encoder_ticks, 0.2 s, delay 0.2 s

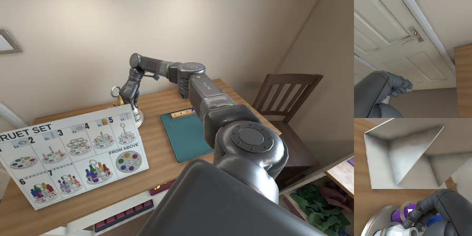R joints 81 46 -85 44 125 -87 -112, 549 -367 115, 15 4 -99, -24 97 0, 13, tips 15 31 124, 24 58 125, 6 60 125, -10 42 56, -22 41 51. L joints 97 29 -46 78 56 -108 33, 567 210 458, 0 0 -100, -100 0 0, 96, tips 15 12 123, 21 -106 124, 4 -106 125, -13 -107 122, -28 -104 102. Torso joints 313. Base. Head -54 46. Camera 54 -66 604, 39 -56 -73, -81 -59 2
2968,2568,1083,2553,3465,1063,777,13,15,31,124,24,58,125,6,60,125,-10,42,56,-22,41,51,3153,2379,1527,2939,2688,816,2422,96,15,12,123,21,-106,124,4,-106,125,-13,-107,122,-28,-104,102,313,0,0,2048,1433,2574

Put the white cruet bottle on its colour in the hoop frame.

2964,2566,1084,2549,3464,1065,774,1,15,40,121,23,54,124,5,53,122,-10,43,56,-21,42,51,3153,2379,1527,2938,2687,816,2422,96,15,12,123,21,-106,124,4,-106,125,-13,-107,122,-28,-104,102,313,0,0,2048,1433,2574
